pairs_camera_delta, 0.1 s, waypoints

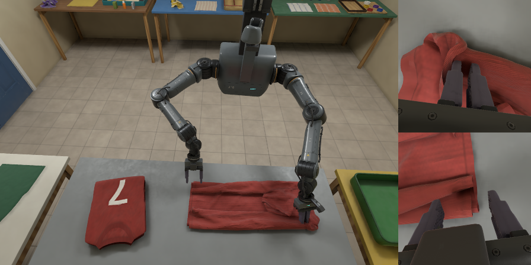R -27 264 1216, 1 97 26, -100 0 4, 66. L 524 438 1106, 8 93 35, -99 13 -11, 13. Base. Camera 1937, 0 -65 -76

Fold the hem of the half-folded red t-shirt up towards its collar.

R: position x=+5 y=+6 z=+3 | L: position x=-1 y=+1 z=+0 rotation rx=-0.2 ry=-0.1 rz=-0.4 grip=+1 | base forward=+0 left=+0 turn_left=+0.0
